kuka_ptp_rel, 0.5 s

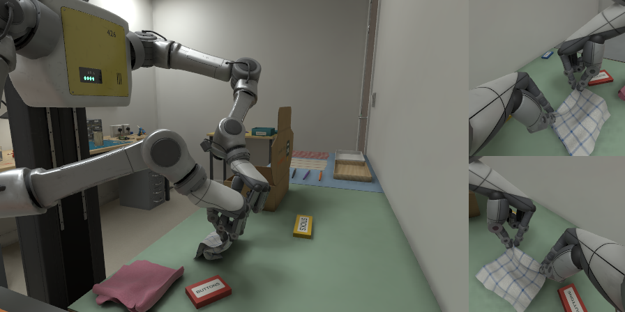R joints 14 26 -31 110 26 -67 33, 579 -138 65, -7 25 -97, 97 26 -1, 0, tips 17 42 134, 18 55 136, 7 48 68, -11 47 60. L joints 73 32 -113 100 11 -39 120, 582 -45 65, -9 -24 -97, -94 33 0, 0, tips 16 -32 134, 19 -48 133, 7 -48 68, -11 -47 60. Torso joints 812. Base. Camera 782 -637 344, -35 92 -19, 93 36 0

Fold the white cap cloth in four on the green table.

R: PTP_REL {A1 6.50, A2 -2.28, A3 -0.28, A4 -15.34, A5 3.66, A6 7.66, A7 -4.74}
L: PTP_REL {A1 -1.47, A2 -5.23, A3 -0.24, A4 -16.29, A5 3.29, A6 10.74, A7 -3.16}
